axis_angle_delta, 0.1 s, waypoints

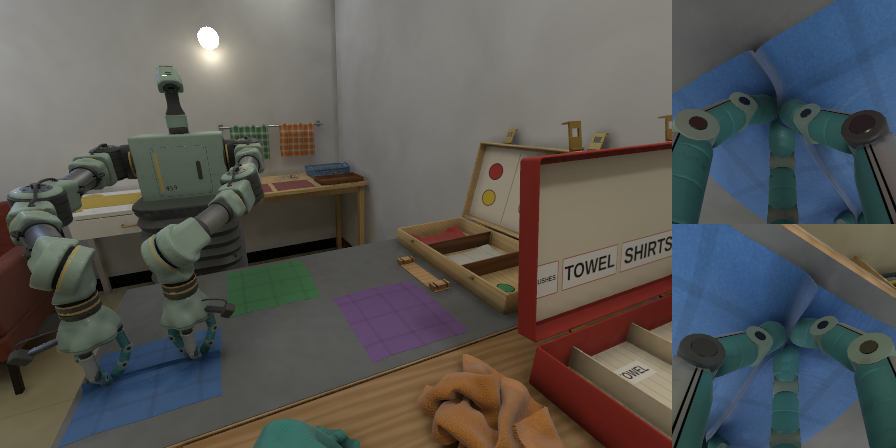R 649 -117 22, -2 0 -100, -100 -5 2, 6, tips 0 -7 146, 10 7 147, -10 8 147. L 643 43 23, -2 0 -100, 100 5 -2, 4, tips 0 6 145, 10 -7 147, -10 -7 147. Base. Camera 1221 179 484, -90 27 -34, 30 95 -3

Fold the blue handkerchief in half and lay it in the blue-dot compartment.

right position: 0.0 0.0 2.0; rotation: -0.57 -0.70 -0.43 0.5; gripper: 0.0; thumb: 0.0 0.5 -0.2; index: 0.0 -0.1 0.0; middle: 0.0 -0.2 0.0
left position: 0.0 0.0 2.5; rotation: 0.17 -0.37 -0.91 0.5; gripper: 0.1; thumb: 0.0 -0.3 -0.1; index: 0.0 0.1 0.0; middle: 0.0 0.2 0.0
base: 0.0 0.0 0.0
